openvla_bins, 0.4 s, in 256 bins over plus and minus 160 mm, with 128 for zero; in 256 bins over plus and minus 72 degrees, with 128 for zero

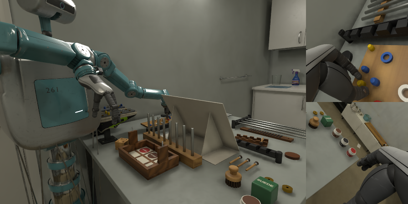R -154 47 558, 4 98 18, 78 8 -62, 96, tips 15 -12 123, 21 106 124, 4 106 125. L 117 122 1442, 4 98 18, -2 19 -98, 9, tips 15 -30 124, 15 -63 125, 6 -43 74. Base. Camera 416, -4 -98 -18

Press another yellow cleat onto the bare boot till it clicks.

128 128 128 128 128 128 255 128 128 128 128 128 128 128 128 128 128 128 128 128 128 128 0 128 126 128 128 131 128 128 128 128 128 128 128
